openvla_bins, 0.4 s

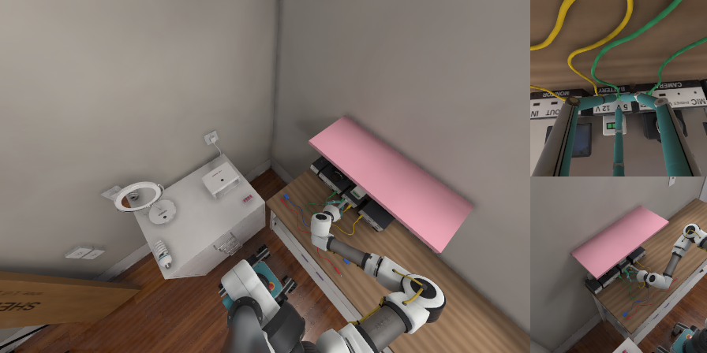R 428 150 991, 64 -21 74, -28 -96 -3, 18, tips 0 -11 199, 10 6 200, -21 12 200. Base. Camera 1758, -1 -47 -88

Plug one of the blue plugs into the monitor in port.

120 157 103 124 145 178 26 128 128 128 128 128 128 128 128 128 128 128 128
